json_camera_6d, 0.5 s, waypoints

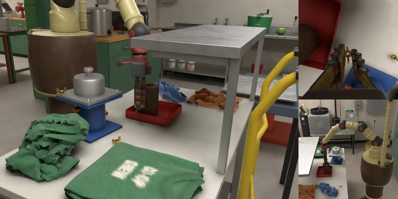R -42 18 1108, -2 95 32, -13 32 -94, 13. Camera 483, 3 -94 -33
{"arm": {"position": [-0.042, 0.018, 1.108], "rotation": [0.991, 0.066, -0.120, -0.135, 0.319, -0.938], "gripper": 0.013}}

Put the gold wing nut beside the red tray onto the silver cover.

{"arm": {"position": [-0.098, -0.080, 1.069], "rotation": [0.709, -0.214, 0.672, 0.704, 0.255, -0.662], "gripper": 0.000}}
